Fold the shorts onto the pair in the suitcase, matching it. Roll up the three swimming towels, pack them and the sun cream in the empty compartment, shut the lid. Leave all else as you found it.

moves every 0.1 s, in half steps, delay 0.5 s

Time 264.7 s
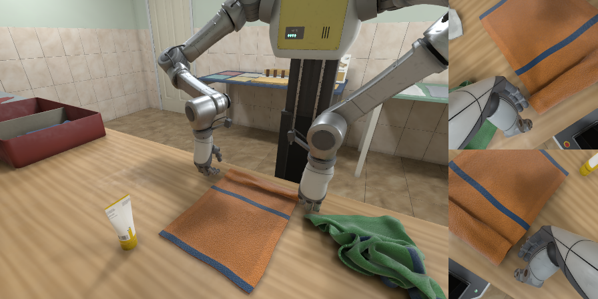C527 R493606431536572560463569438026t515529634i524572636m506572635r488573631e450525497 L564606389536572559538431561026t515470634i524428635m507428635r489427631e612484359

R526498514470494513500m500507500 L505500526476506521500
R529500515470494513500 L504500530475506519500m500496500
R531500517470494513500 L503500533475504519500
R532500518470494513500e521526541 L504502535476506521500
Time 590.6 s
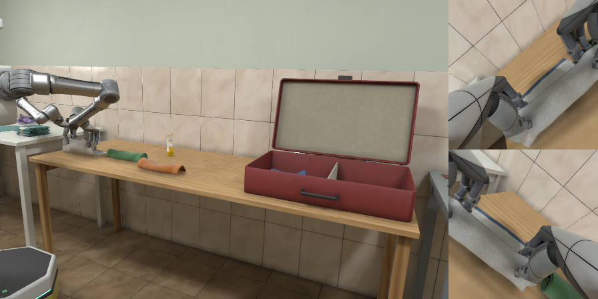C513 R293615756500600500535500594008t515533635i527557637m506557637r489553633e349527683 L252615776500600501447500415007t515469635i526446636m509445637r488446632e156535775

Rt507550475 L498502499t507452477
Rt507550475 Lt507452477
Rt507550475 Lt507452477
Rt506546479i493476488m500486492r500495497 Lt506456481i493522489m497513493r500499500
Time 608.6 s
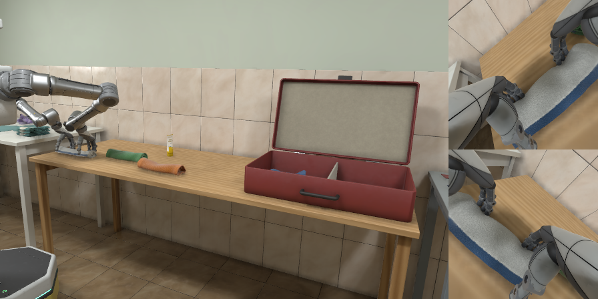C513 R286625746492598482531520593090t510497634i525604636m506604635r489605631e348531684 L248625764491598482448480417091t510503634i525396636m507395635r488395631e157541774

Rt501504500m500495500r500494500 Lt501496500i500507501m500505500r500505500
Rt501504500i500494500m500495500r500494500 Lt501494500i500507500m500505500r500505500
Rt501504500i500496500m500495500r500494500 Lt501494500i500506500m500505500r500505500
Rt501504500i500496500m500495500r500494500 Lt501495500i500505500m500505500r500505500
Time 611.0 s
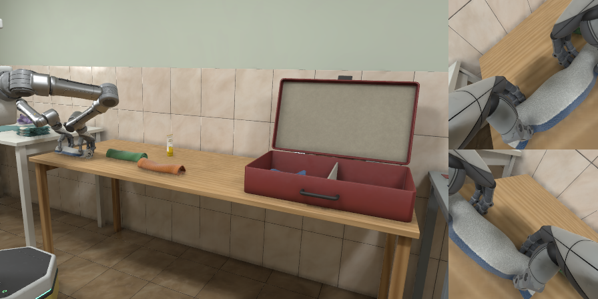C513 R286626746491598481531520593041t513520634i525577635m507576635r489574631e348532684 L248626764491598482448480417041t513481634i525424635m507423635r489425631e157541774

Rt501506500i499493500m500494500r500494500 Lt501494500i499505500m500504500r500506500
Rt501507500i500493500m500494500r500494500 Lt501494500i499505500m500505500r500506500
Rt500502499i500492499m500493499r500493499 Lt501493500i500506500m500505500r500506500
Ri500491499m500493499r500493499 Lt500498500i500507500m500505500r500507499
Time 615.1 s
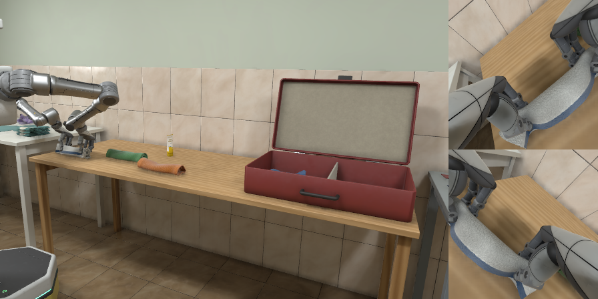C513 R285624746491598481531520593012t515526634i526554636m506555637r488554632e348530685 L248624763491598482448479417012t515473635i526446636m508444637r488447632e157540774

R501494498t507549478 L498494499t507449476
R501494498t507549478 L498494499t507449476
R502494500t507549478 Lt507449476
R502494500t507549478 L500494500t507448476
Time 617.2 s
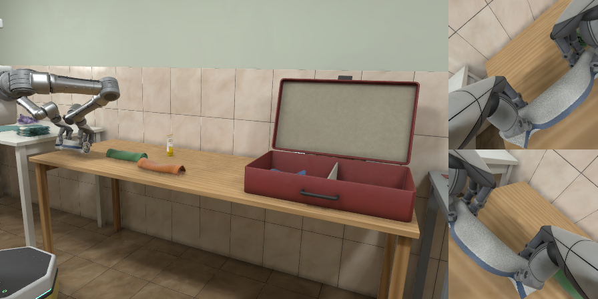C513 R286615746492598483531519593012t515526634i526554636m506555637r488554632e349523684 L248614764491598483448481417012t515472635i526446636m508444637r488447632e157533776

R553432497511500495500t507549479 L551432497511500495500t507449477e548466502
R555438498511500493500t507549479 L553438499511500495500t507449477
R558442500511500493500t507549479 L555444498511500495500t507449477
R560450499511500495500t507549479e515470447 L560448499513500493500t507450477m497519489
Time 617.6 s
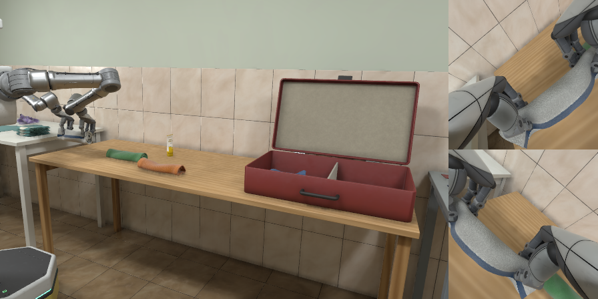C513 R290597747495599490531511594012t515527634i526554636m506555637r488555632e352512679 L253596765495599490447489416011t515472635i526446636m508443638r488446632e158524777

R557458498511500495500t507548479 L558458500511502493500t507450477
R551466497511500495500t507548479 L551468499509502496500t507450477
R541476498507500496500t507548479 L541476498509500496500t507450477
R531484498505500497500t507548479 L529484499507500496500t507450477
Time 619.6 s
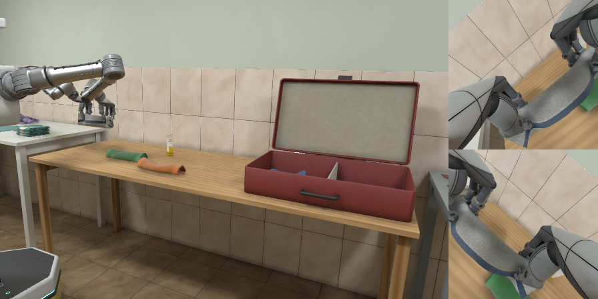C513 R325573745503600506531494595012t515528634i526555636m506556638r488555632e366496650 L287573763502600506447506416011t515471635i527444636m508443638r488446632e189511773

Rt507548479 Lt507450477 B501448500
Rt507548479 Lt507450477 B501444501
Rt507548479 Lt507450477 B501441501
Rt507548479 Lt507450477 B501439501
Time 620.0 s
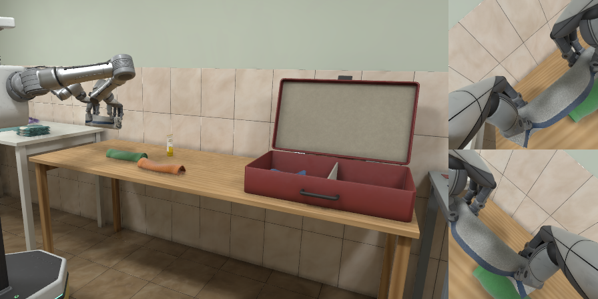C513 R340573738503600506531494595012t515528634i526555636m506556638r488555632e380496644 L302573756502600506447506415011t515471635i527444636m508443638r488446632e203511766

Rt507548479 Lt507450477 B501437501
Rt507548479 L498498499t507450477 B501434501
Rt507548479 Lt507450477 B501433501
Rt507548479 Lt507450477 B501432501
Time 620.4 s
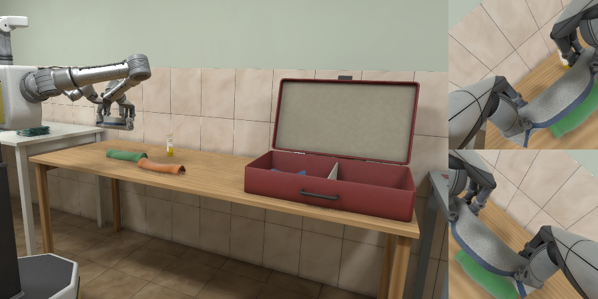C513 R361573729503600506531494595012t515528634i526555636m506556638r488555632e401496634 L323573746502600506447506415011t515471635i527444636m508443638r488446632e223511756

Rt507548479 Lt507450477 B501431501
Rt507548479 Lt507450477 B501430501
Rt507548479 Lt507450477 B501431501
Rt507548479 Lt507450477 B500431500
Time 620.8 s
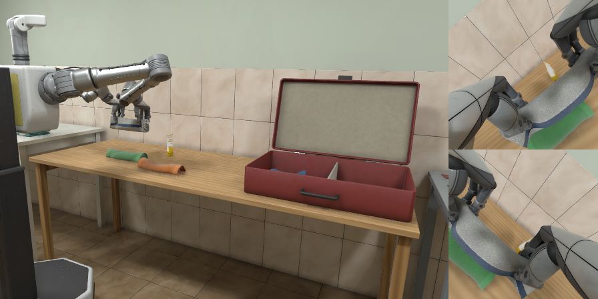C513 R387573717503600506531494595012t515528634i526555636m506556638r488555632e427496623 L349573735502600506447506415011t515471635i527444636m508443638r488446632e248511745

Rt507548479 Lt507450477 B500432500
Rt507548479 Lt507450477 B501434501
Rt507548479 Lt507450477 B501436501
Rt507548479 Lt507450477 B501437501
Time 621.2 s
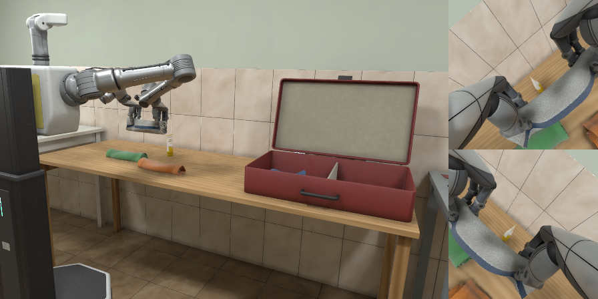C513 R415573705503600506530494595011t515528634i526555636m506556638r488555632e454496611 L377573722502600506448506415011t515471635i527444636m508443638r488446632e276511732

Rt507548479 Lt507450477 B501440501
Rt507548479 Lt507450477 B501443501
Rt507548479 Lt507450477 B501446501
Rt507548479 Lt507450477 B501450501
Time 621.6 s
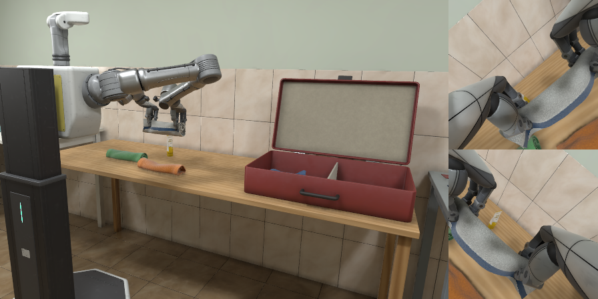C513 R442573692502600506530494595011t515528634i526555636m506556638r488555632e482496599 L404573710502600506448506415011t515471635i527444636m508443638r488446632e303511719

Rt507548479 Lt507450477 B501454500
Rt507548479 Lt507450477 B500458500
Rt507548479 Lt507450477 B500463501
Rt507548479 Lt507450477 B501467501
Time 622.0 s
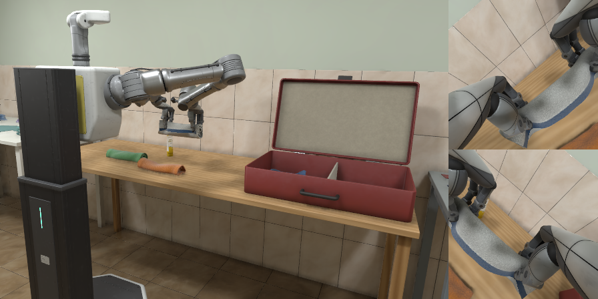C513 R465573682502600506530494595011t515528634i526555636m506556638r488555632e506496588 L427573699502600506448506415011t515471635i527444636m508443638r488446632e327511708

R496496499t507548479 Lt507450477 B501472500
Rt507548479 Lt507450477 B500477500
Rt507548479 Lt507450477 B500482500
Rt507548479 Lt507450477 B500488501
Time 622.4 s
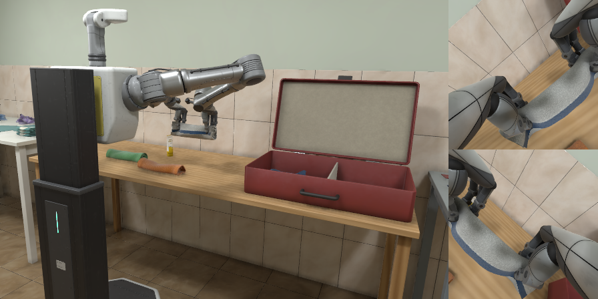C513 R483573674502600506530494595011t515528634i526555636m506556638r488555632e525496580 L445573691502600506448506415011t515471635i527444636m508443638r488446632e345511700

Rt507548479 Lt507450477 B500493500
Rt507548479 Lt507450477
Rt507548479 Lt507450477 B500496500
Rt507548479 Lt507450477 B500491501
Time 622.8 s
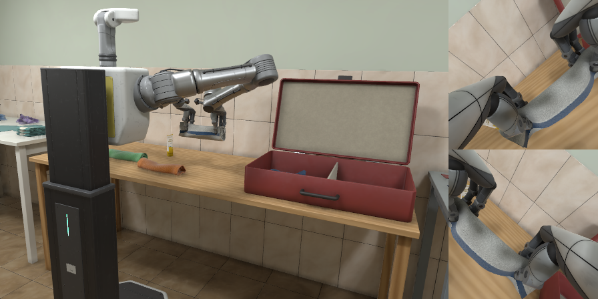C513 R493573670502600506530494595011t515528634i526555636m506556638r488555632e537496576 L455573687502600506448506415011t515471635i527444636m508443638r488446632e357511695

Rt507548479 Lt507450477 B500485500
R505500495502500500500t507548479 Lt507450477 B500480500
Rt507548479 Lt507450477 B501475500
Rt507548479 Lt507450477 B501470500
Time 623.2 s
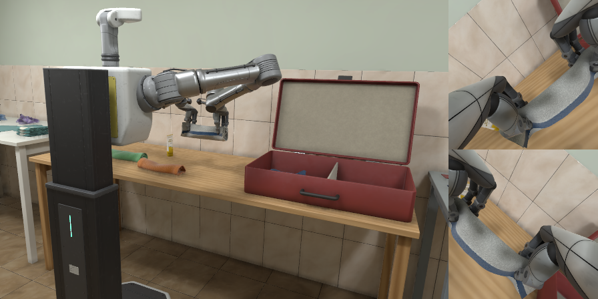C513 R496573668503600506530494595011t515528634i526555636m506556638r488555632e540496574 L458573686502600506448506415011t515471635i527444636m508443638r488446632e360511693

Rt507548479 Lt507450477 B500465500
Rt507548479 Lt507450477 B500461500
Rt507548479 Lt507450477 B501457500
Rt507548479 Lt507450477 B501452500
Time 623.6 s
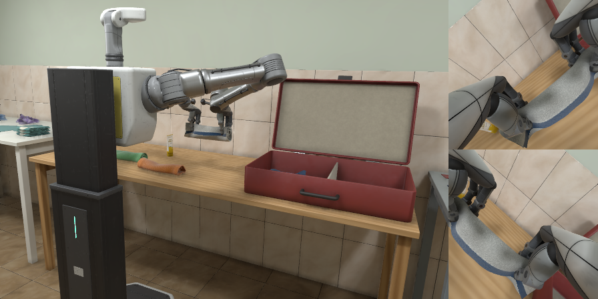C513 R502573666503600506530494595011t515528634i526555636m506556638r488555632e545496571 L464573683502600506448506415011t515471635i527444636m508443638r488446632e366511691

Rt507548479 Lt507450477 B500449500
Rt507548479 Lt507450477 B500445500
Rt507548479 Lt507450477 B501442500
Rt507548479 Lt507450477 B501439500
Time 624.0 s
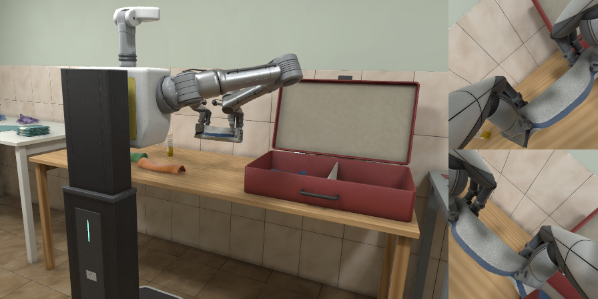C513 R517573659503600506530494595011t515528634i526555636m506556638r488555632e559496565 L479573676502600506448506415011t515471635i527444636m508443638r488446632e380511685

Rt507548479 Lt507450477 B501437499
Rt507548479 Lt507450477 B501434500
Rt507548479 Lt507450477 B501433500
Rt507548479 Lt507450477 B501432500
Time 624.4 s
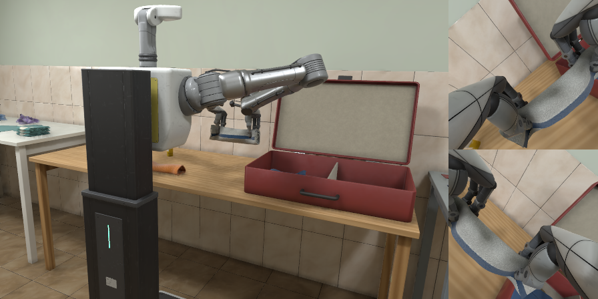C513 R538573650503600506530494595011t515528634i526555636m506556638r488555632e580496556 L500573667502600506448506415011t515471635i527444636m508443638r488446632e400511675

Rt507548479 Lt507450477 B501431500
Rt507548479 Lt507450477 B501431500
Rt507548479 Lt507450477 B501431499
Rt507548479 Lt507450477 B501431499
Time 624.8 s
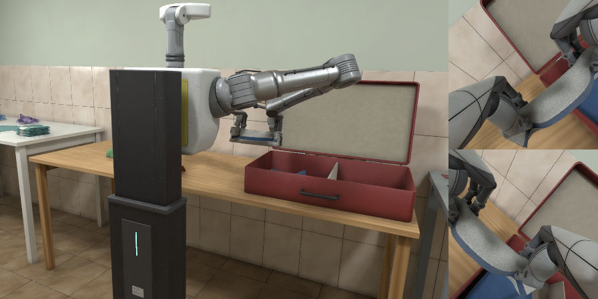C513 R565573638503600506530494595011t515528634i526555636m506556638r488555632e605496545 L527573655502600506448506415011t515471635i527444636m508443638r488446632e426511664

Rt507548479 Lt507450477 B501432500
Rt507548479 Lt507450477 B501434500
Rt507548479 Lt507450477 B500435500
Rt507548479 Lt507450477 B500437500
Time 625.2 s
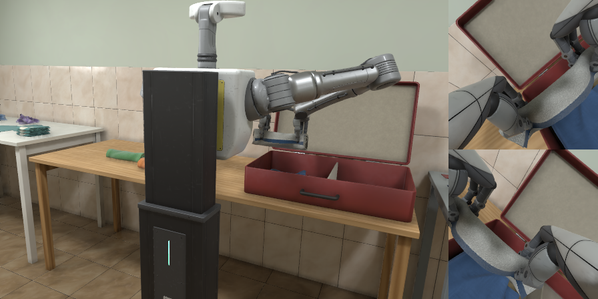C513 R593573626503600506530494595011t515528634i526555636m506556638r488555632e633496533 L555573643502600506448506415011t515471635i527444636m508443638r488446632e454511652

Rt507548479 Lt507450477 B501440500
Rt507548479 Lt507450477 B501443500
Rt507548479 Lt507450477 B501446500
Rt507548479 Lt507450477 B501449500
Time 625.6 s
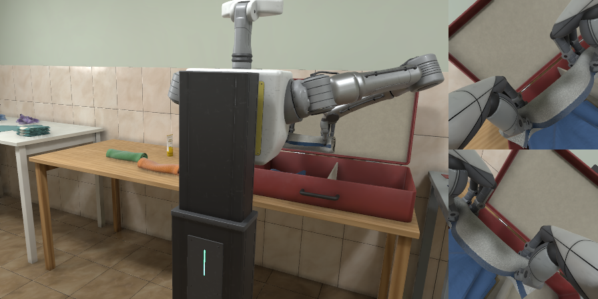C513 R617573615503600506530494595011t515528634i526555636m506556638r488555632e661496520 L579573632502600506448506415011t515471635i527444636m508443638r488446632e481511640

Rt507548479 Lt507450477 B501453500
Rt507548479 Lt507450477 B500457500
Rt507548479 Lt507450477 B500462500
Rt507548479 Lt507450477 B501467500
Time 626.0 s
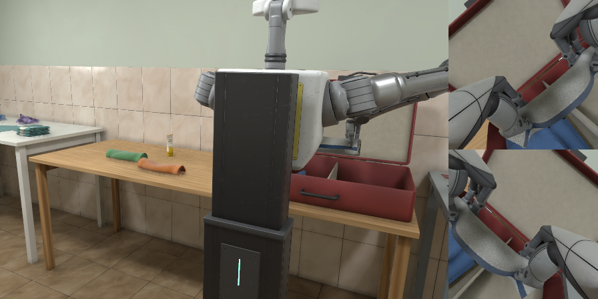C513 R644573603503600506530494595011t515528634i526555636m506556638r488555632e685496509 L606573620502600506448506415011t515471635i527444636m508443638r488446632e506511629

Rt507548479 Lt507450477 B501471500
Rt507548479 Lt507450477 B500476500
Rt507548479 Lt507450477 B500482500
Rt507548479 Lt507450477 B500487500
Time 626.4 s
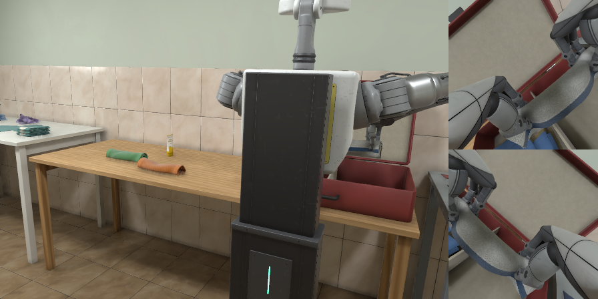C513 R663573594503600506530494595011t515528634i526555636m506556638r488555632e705496501 L625573612502600506448506415011t515471635i527444636m508443638r488446632e525511620

Rt507548479 Lt507450477 B500492500
Rt507548479 Lt507450477
Rt507548479 Lt507450477
Rt507548479 Lt507450477
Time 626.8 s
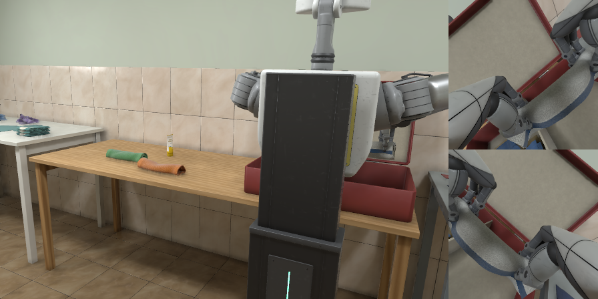C513 R674573590503600506530494595011t515528634i526555636m506556638r488555632e716496496 L636573607502600506448506415011t515471635i527444636m508443638r488446632e537511615

Rt507548479 Lt507450477
Rt507548479 Lt507450477
Rt507548479 Lt507450477
Rt507548479 Lt507450477
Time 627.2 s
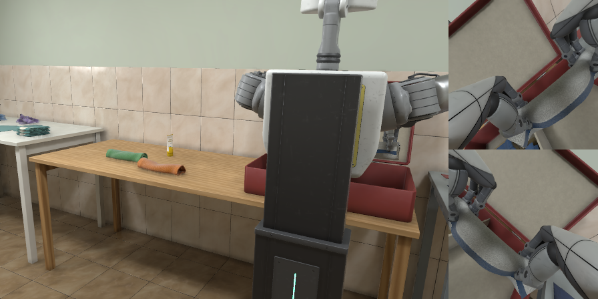C513 R676573588503600506530493595011t515528634i526555636m506556638r488555632e720496494 L638573606502600506448506415011t515471635i527444636m508443638r488446632e540511613

Rt507548479 Lt507450477
Rt507548479 Lt507450477
Rt507548479 Lt507450477
R500498498t507548479 L500498500t507450477
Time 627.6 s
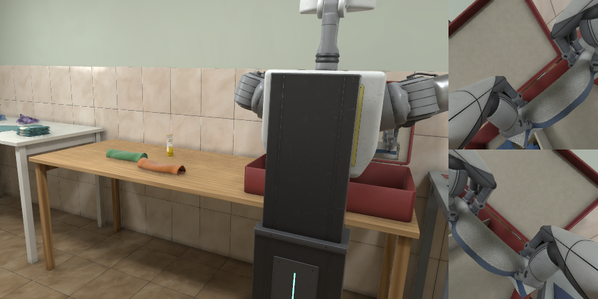C513 R676573588503600506530494595011t515528634i526555636m506556638r488555632e720496494 L638573606502600506448506415011t515471635i527444636m508443638r488446632e541511613

R505502503t507548479 L505502503t507450477
R512506507503500497500t507548479 L510506508503500497500t507450477
R519510512507500496500t507548479 L518510514507502496500t507450477
R525514516511502495500t507548479 L523514519511502495500t507450477
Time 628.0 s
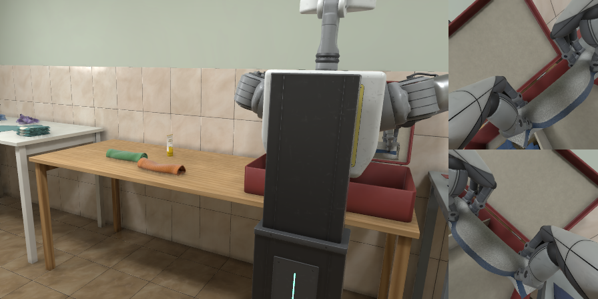C513 R676573588503600506530494595011t515528634i526555636m506556638r488555632e720496494 L638573606502600506448506415011t515471635i527444636m508442638r488446632e541511613

R532522521513502495500t507548479 L530520521513502493500t507450477
R535526524515502494500t506548479 L533526525513502493500t507450477
R533530525515502492500t506548479 L532530527515502492500t507451477
R529532524515502492500t506548479 L527532526514502490500t507451477e517534494
